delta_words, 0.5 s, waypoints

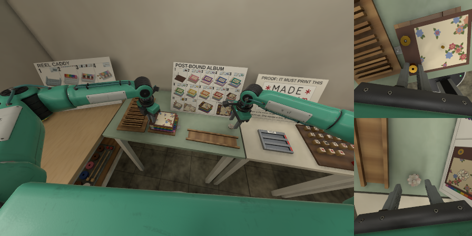R 326 540 413, 0 100 1, -9 -1 100, 52. L -141 508 414, 0 100 0, 83 0 -56, 17. Camera 1392, 0 77 64, 100 0 0

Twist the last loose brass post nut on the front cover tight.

R right 0 tipaway 0 L right 0 cw 21 close 4
